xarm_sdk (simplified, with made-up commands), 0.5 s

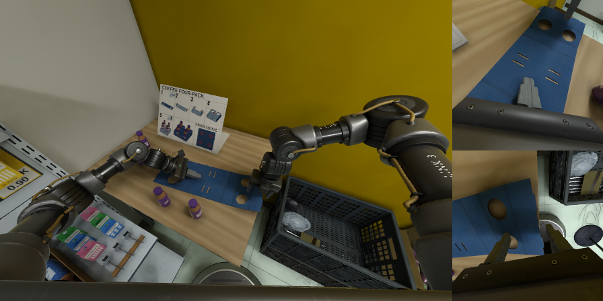R 439 -128 44, 4 12 -99, -28 -95 -12, 73. L 531 145 18, 3 -77 -63, -100 -2 -1, 0. Base. Head 1 47. Camera 127 4 630, 69 1 -73, 2 -100 0
right.set_servo_cartesian([439.2, -128.0, 44.5, -173.0, -0.3, -16.6])
right.set_gripper_position(560)
left.set_servo_cartesian([530.6, 144.7, 17.9, -178.7, -50.8, -89.6])
left.set_gripper_position(0)
base.move(0.0, 0.0, 0.0)
head.move(1.0, 46.8)

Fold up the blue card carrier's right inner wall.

right.set_servo_cartesian([446.1, -115.6, 39.5, -167.8, 0.0, -16.6])
right.set_gripper_position(467)
left.set_servo_cartesian([529.5, 143.9, 9.9, -179.7, -49.7, -88.9])
left.set_gripper_position(4)
